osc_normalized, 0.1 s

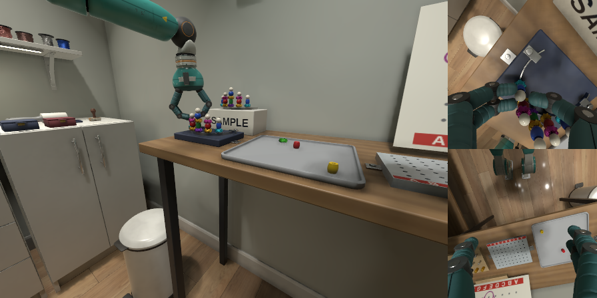R 370 41 1045, 0 0 -100, 0 100 0, 126, tips 0 -75 146, 12 74 147, -12 74 147. L 460 516 860, 6 -1 -100, 75 -65 5, 14, tips 0 17 129, 12 -15 131, -12 -14 131. Base. Camera 156 66 918, 67 68 -28, 71 -70 0

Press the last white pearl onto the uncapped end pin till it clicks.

[0.000, 0.000, 0.000, 0.000, 0.000, 0.000, -1.00, 0.000, 0.000, 0.000, 0.000, 0.000, 0.000, 0.000, 0.000, 0.000, 0.000, 0.000, 0.000, 0.000, 0.000, 0.000, 0.75, 0.000, 0.000, 0.000, 0.000, 0.000, 0.000, 0.000, 0.000, 0.000, 0.000, 0.000, 0.000]
